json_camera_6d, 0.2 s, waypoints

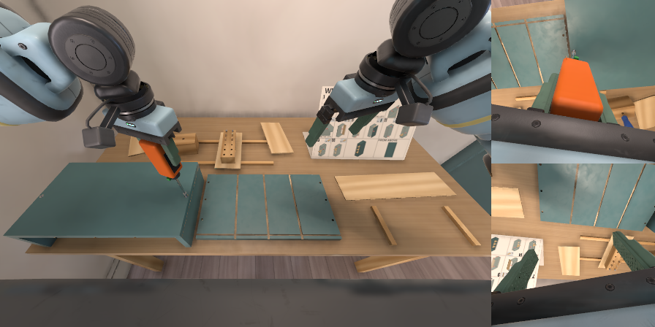R 197 -65 364, -6 51 86, -94 26 -23, 110. L -179 -15 367, 1 62 78, -94 -25 21, 42. Base. Head 0 50. Camera 564, 0 -64 -77
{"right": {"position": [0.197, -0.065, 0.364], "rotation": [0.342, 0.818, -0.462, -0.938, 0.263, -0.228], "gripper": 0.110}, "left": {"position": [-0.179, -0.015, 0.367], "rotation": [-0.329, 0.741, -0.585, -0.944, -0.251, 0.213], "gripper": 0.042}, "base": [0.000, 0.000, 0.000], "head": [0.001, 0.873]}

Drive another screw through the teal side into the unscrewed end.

{"right": {"position": [0.196, -0.066, 0.365], "rotation": [0.342, 0.818, -0.462, -0.937, 0.263, -0.228], "gripper": 0.110}, "left": {"position": [-0.179, -0.013, 0.371], "rotation": [-0.341, 0.739, -0.581, -0.940, -0.261, 0.220], "gripper": 0.032}, "base": [0.000, 0.000, 0.000], "head": [0.001, 0.873]}
